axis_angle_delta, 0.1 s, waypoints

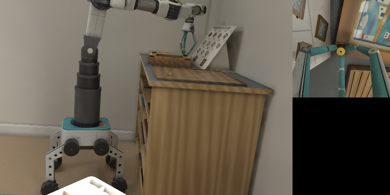R 661 131 866, 0 1 -100, -82 57 0, 24, tips 0 -20 199, 14 10 198, -14 11 199. Base. Camera -66 -1784 1016, 23 94 -23, 97 -22 8

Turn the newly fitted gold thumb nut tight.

position: 0.0 0.1 0.1; gripper: 3.8; thumb: 0.0 -0.5 0.0; index: 0.8 0.3 0.0; middle: -0.8 0.3 0.0
base: 0.0 0.0 0.0
